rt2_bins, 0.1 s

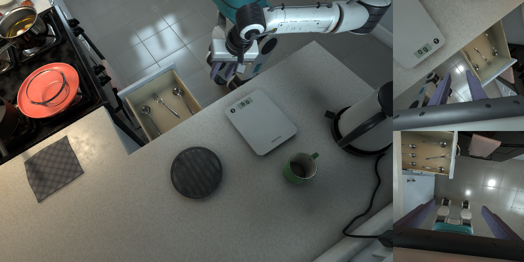R 373 3 447, 0 0 -100, 0 -100 0, 128. L 376 372 283, 16 -29 -94, 87 -40 27, 42. Camera 625 774 921, -10 -39 -92, -84 52 -13

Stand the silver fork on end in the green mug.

0 128 128 128 128 128 128 0 132 126 126 127 130 132 172
